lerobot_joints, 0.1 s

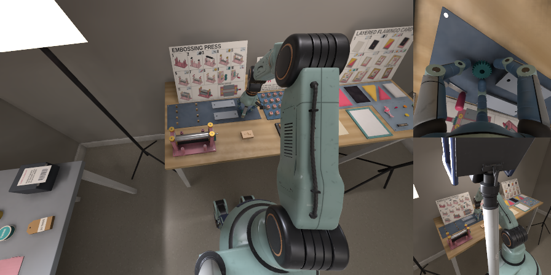R joints 10 45 85 2 42 -102, 544 -96 16, -1 0 -100, -2 100 0, 47, tips 0 -32 146, 27 16 146, -27 16 146. Torso joints 267. Base. Camera 37 201 694, 47 -7 -88, -14 -99 0
{"j1.pos": 9.5, "j2.pos": 45.2, "j3.pos": 85.0, "j4.pos": 2.1, "j5.pos": 41.9, "j6.pos": -102.2, "grip.pos": 33, "thumb_x.pos": 0.0, "thumb_y.pos": -31.6, "thumb_z.pos": 146.2, "index_x.pos": 27.4, "index_y.pos": 16.0, "index_z.pos": 146.5, "middle_x.pos": -27.4, "middle_y.pos": 15.7, "middle_z.pos": 146.2, "t1.pos": 267.2, "forward.pos": 0.0, "left.pos": 0.0, "turn_left.pos": 0.0}

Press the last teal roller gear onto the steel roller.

{"j1.pos": 9.5, "j2.pos": 45.2, "j3.pos": 85.0, "j4.pos": 2.1, "j5.pos": 41.8, "j6.pos": -102.2, "grip.pos": 32, "thumb_x.pos": 0.0, "thumb_y.pos": -29.1, "thumb_z.pos": 146.2, "index_x.pos": 24.9, "index_y.pos": 14.5, "index_z.pos": 146.4, "middle_x.pos": -25.5, "middle_y.pos": 14.7, "middle_z.pos": 146.2, "t1.pos": 267.2, "forward.pos": 0.0, "left.pos": 0.0, "turn_left.pos": 0.0}
